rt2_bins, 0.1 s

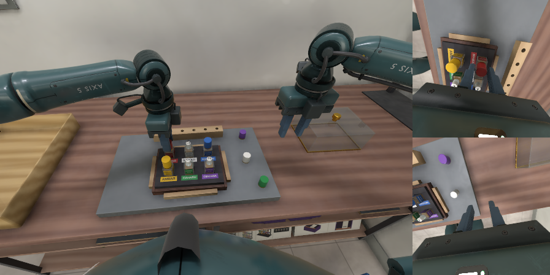R 425 -261 158, 0 0 -100, 0 -100 0, 34. L 463 63 112, 1 0 -100, 100 -10 1, 29. Base. Camera 110 -8 478, 70 -7 -71, -10 -99 0

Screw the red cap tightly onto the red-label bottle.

0 128 128 128 128 128 128 176 128 128 128 128 128 129 215 128 128 128
